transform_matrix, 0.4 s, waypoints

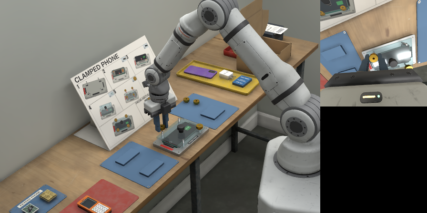R 561 -197 67, 0 0 -100, -60 -80 0, 25. Base. Camera 68 1346 1175, 26 -81 -53, -96 -26 -7
matrix: 0.798 -0.603 0.003 0.561 -0.603 -0.798 -0.003 -0.197 0.004 0.001 -1.000 0.067; gripper: 0.025
base: 0.000 0.000 0.000

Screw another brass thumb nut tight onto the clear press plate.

matrix: 0.803 -0.597 0.003 0.561 -0.597 -0.803 -0.003 -0.198 0.004 0.001 -1.000 0.060; gripper: 0.015
